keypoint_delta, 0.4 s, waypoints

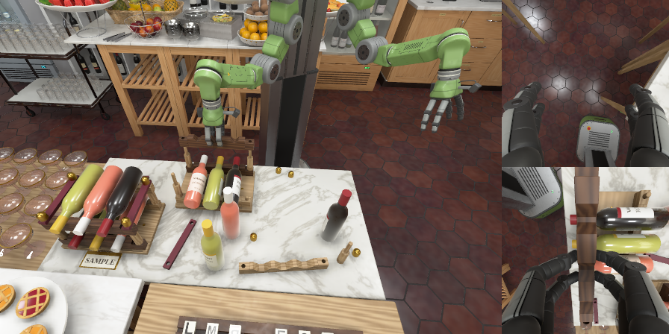R -125 613 717, 0 100 -1, -5 -1 -100, 17, tips 19 -15 145, 18 18 145, -18 18 145, -18 -15 144. L 680 542 733, 19 92 -36, -87 -1 -49, 126, tips 18 74 147, 18 -74 147, -18 -74 147, -18 74 147. Base. Camera 809, 0 73 69, 100 0 0

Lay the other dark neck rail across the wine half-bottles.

R500507500500500486501500515t500527485i500459475m500460476r500538475 L500500500 B500500500
